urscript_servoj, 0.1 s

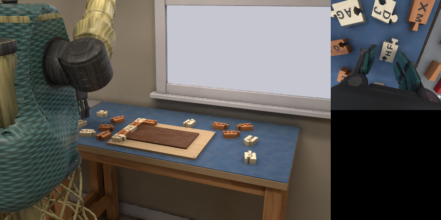R joints 118 -15 33 92 -42 -36 81, 673 192 65, 0 -1 -100, 28 96 -1, 55. Torso joints 718. Base. Camera -841 -752 678, 90 29 -33, 30 -95 -1
servoj([2.0605, -0.2606, 0.5832, 1.5974, -0.7322, -0.6228, 1.4216])
rq_move(130)
set_torso([0.718])
set_base([0.000, 0.000, 0.0000])

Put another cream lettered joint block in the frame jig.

servoj([2.0428, -0.2737, 0.5767, 1.5866, -0.7331, -0.6038, 1.4023])
set_base([0.000, 0.000, 0.0003])
